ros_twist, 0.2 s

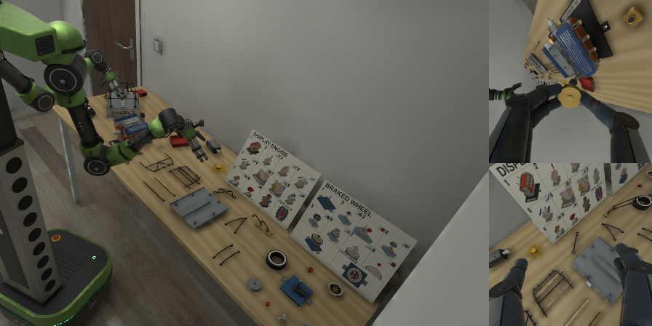R 401 -606 260, 30 -56 -77, -88 -47 0, 126, tips 0 -75 146, 12 74 147, -12 74 147. L 615 -12 226, -17 -78 -60, 81 24 -54, 24, tips 0 22 144, 12 -20 146, -12 -19 146. Base. Camera -744 -1130 1153, 77 22 -60, 38 -91 16

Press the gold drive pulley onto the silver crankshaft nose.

right_twist: {linear: {x: 0.000, y: 0.000, z: 0.000}, angular: {x: 0.00, y: 0.00, z: 0.00}}
right_gripper: {position: 0.126}
right_thumb: {thumb_x: 0.000, thumb_y: 0.000, thumb_z: 0.000}
right_index: {index_x: 0.000, index_y: 0.000, index_z: 0.000}
right_middle: {middle_x: 0.000, middle_y: 0.000, middle_z: 0.000}
left_twist: {linear: {x: -0.141, y: -0.025, z: 0.002}, angular: {x: -0.93, y: 0.72, z: 0.47}}
left_gripper: {position: 0.009}
left_thumb: {thumb_x: 0.000, thumb_y: 0.000, thumb_z: 0.000}
left_index: {index_x: 0.000, index_y: 0.000, index_z: 0.000}
left_middle: {middle_x: 0.000, middle_y: 0.000, middle_z: 0.000}
cmd_vel: {linear: {x: 0.000, y: 0.000}, angular: {z: 0.00}}
